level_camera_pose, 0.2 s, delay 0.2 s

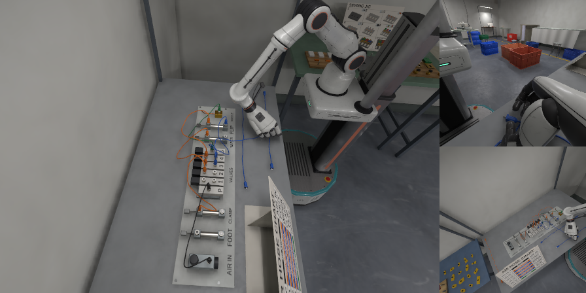R 335 888 787, 47 84 28, 52 0 -86, 14, tips 24 42 154, 24 92 156, 9 62 105, -14 57 94, -30 55 85. Base. Camera 903, 5 80 59, 100 -6 0
R584722447547584528552500414014t500500500i500500500m500500500r500500500l500500500 B500500500

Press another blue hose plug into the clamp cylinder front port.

R584725446546584528552500414011t500501500i500496501r500501500l500501500
